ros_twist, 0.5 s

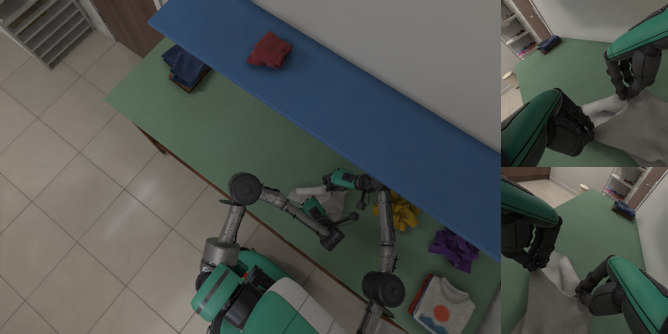R 589 81 84, -21 3 -98, -3 100 4, 0, tips 10 46 122, 22 53 126, 4 63 124, -13 52 122, -27 55 109. L 492 95 86, 22 -2 -98, -36 -93 -6, 0, tips 16 -34 124, 21 -48 125, 4 -45 124, -12 -47 121, -28 -49 109. Base. Camera 218 193 1219, 21 17 -96, 60 -80 0

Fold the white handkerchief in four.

right_twist: {linear: {x: -0.023, y: -0.008, z: 0.083}, angular: {x: -0.02, y: 0.03, z: -0.39}}
right_gripper: {position: 0.000}
right_thumb: {thumb_x: 0.003, thumb_y: 0.013, thumb_z: -0.011}
right_index: {index_x: 0.000, index_y: -0.009, index_z: -0.006}
right_middle: {middle_x: 0.002, middle_y: -0.006, middle_z: 0.000}
right_ring: {ring_x: 0.000, ring_y: -0.002, ring_z: 0.000}
right_little: {little_x: 0.000, little_y: 0.000, little_z: 0.000}
left_twist: {linear: {x: -0.012, y: 0.014, z: 0.076}, angular: {x: -0.05, y: 0.02, z: -0.40}}
left_gripper: {position: 0.000}
left_thumb: {thumb_x: 0.000, thumb_y: 0.000, thumb_z: 0.000}
left_index: {index_x: 0.000, index_y: 0.000, index_z: 0.000}
left_middle: {middle_x: 0.000, middle_y: 0.000, middle_z: 0.000}
left_ring: {ring_x: 0.000, ring_y: 0.000, ring_z: 0.000}
left_little: {little_x: 0.000, little_y: 0.000, little_z: 0.000}
cmd_vel: {linear: {x: 0.000, y: 0.000}, angular: {z: 0.000}}
